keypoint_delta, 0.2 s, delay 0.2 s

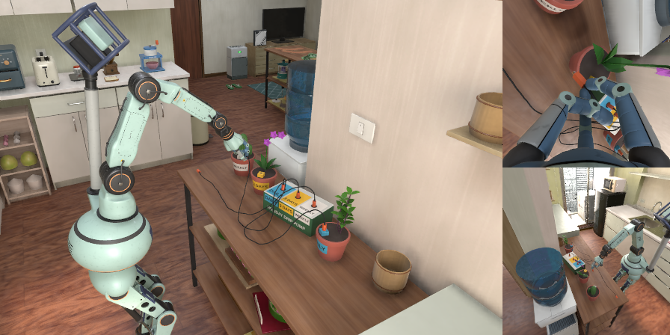R -21 818 1594, 48 83 27, 84 -35 -41, 15, tips 0 28 100, 9 3 144, -9 3 145. Base. Camera 1017, 1 48 88, 100 -1 0

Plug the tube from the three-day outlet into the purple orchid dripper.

R522509504544489450516491470t500500500i490498495m508500497 B500500500
